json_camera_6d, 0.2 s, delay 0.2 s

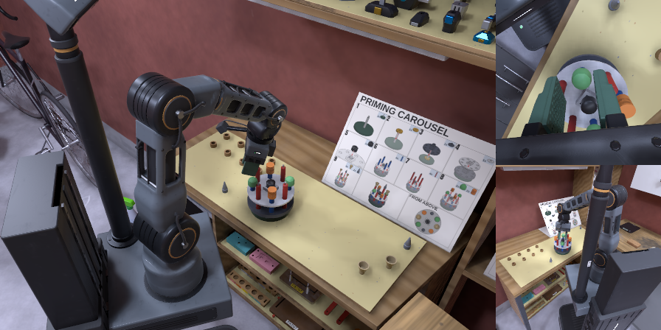R 5 3 1170, -25 74 63, 3 -64 77, 33. Base. Camera 922, -2 -77 -64
{"arm": {"position": [0.005, 0.003, 1.170], "rotation": [-0.969, -0.209, -0.134, 0.032, -0.639, 0.769], "gripper": 0.033}, "base": [0.000, 0.000, 0.000]}

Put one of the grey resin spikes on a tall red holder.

{"arm": {"position": [-0.059, 0.001, 1.245], "rotation": [-0.999, -0.044, 0.005, 0.032, -0.634, 0.773], "gripper": 0.035}, "base": [0.000, 0.000, 0.000]}
